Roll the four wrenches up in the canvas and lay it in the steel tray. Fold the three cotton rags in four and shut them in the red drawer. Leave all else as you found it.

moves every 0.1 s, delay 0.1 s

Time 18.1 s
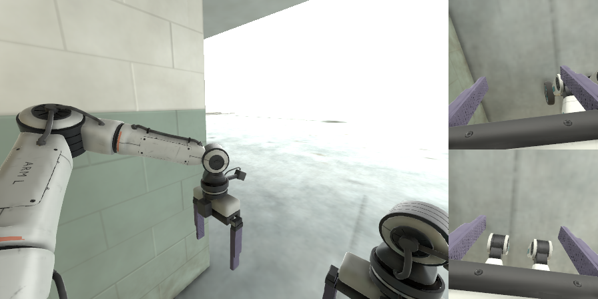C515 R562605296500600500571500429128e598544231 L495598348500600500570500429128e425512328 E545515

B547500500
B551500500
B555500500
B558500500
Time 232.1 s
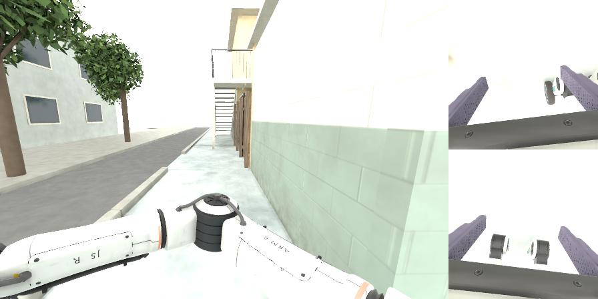C510 R431608288500600500571500571128e496546324 L379600221500600500571500570128e399514151 E455510

B506500497
B511500495
B516500493
B521500492
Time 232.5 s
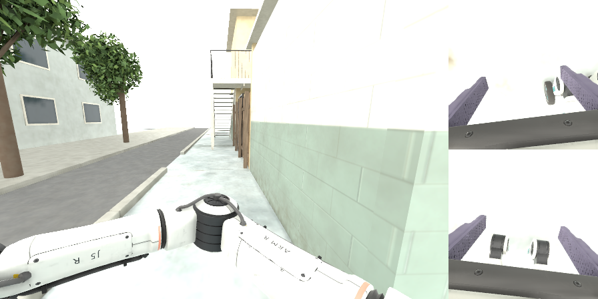C510 R431608288500600500571500571128e496546325 L379600221500600500571500570128e398514152 E455510

B526499490
B530499488
B534500485
B537500484
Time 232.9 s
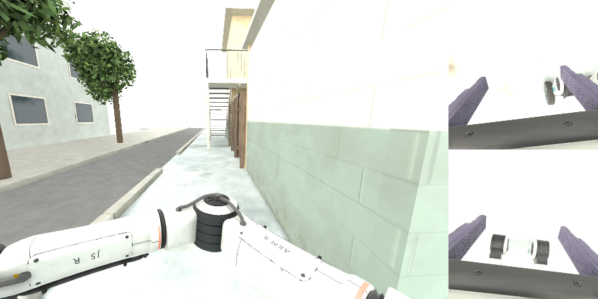C510 R431608288500600500571500571128e496546325 L379600221500600500571500570128e399514151 E455510

B541499482
B545499481
B549499479
L500500501 B553499478
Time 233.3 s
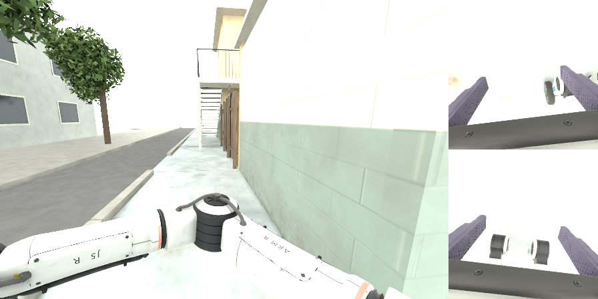C510 R431608288500600500571500571128e495546327 L379600221500600500571500570128e396514154 E455510

B556499477
B558499476
B561498474
B564498473
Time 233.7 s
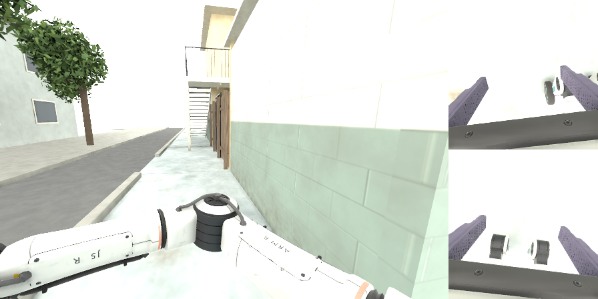C510 R431608288500600500571500571128e495546328 L379600221500600500571500570128e396514155 E455510

B566498472
B568499471
B570498470
B572498470
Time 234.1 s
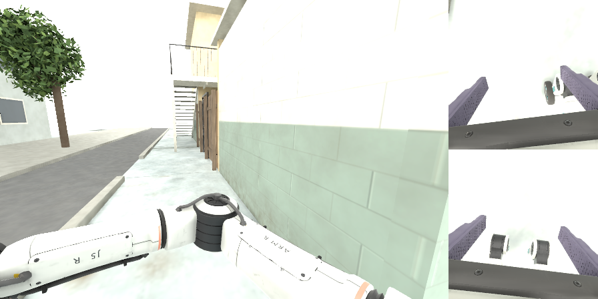C510 R431608288500600500571500571128e495546328 L379600221500600500571500570128e395514155 E455510

B573498469
B573498469
B574498469
B574498469
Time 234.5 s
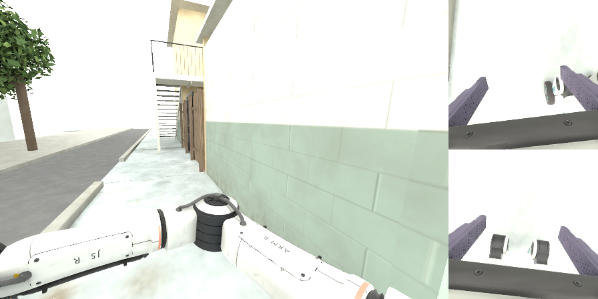C510 R431608288500600500571500571128e495546328 L379600221500600500571500570128e395514156 E455510

B574498468
B574498468
B574498469
B573498470
